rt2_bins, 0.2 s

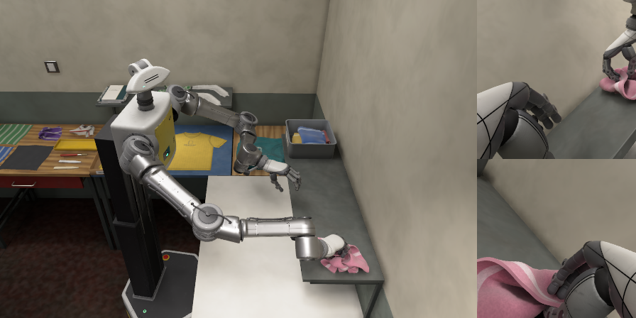R 867 -315 353, 25 22 -94, 71 62 34, 16, tips 16 36 132, 24 66 134, 6 69 134, -11 68 132. L 672 -55 428, 49 -11 -86, -84 19 -50, 61, tips 12 -12 134, 25 -90 135, 7 -90 135, -11 -90 131. Base. Camera 649 -1256 1485, -13 79 -61, 99 16 0

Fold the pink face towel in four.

0 129 129 128 128 128 128 255 129 135 126 128 125 127 128 126 128 128 128 128 128 128 128 128 128 128 104 128 128 128 128 128 128 128 128 128 128 128 128 128 128 128
